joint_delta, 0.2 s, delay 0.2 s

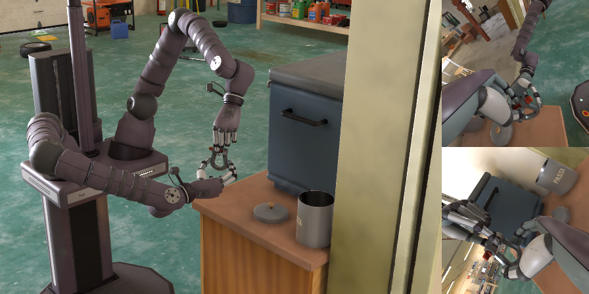R joints 26 70 48 91 57 40 -38, 529 164 149, -49 84 24, 84 52 -10, 51, tips 16 7 140, 23 73 141, 6 74 141, -9 36 58, -23 36 52. L joints -2 14 9 100 6 53 -52, 535 161 199, -14 4 -99, -50 86 11, 0, tips 15 -32 140, 14 -51 141, 7 -37 67, -9 -35 58, -23 -34 52. Torso joints 511. Camera 1811 -983 912, -69 62 -38, 67 74 0

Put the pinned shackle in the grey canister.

R502498497496496506505533t500484499i500517500m500519500r500498506l500498505 L500500500499500500500500t501490497i502510496m500500499r500500500l499500499
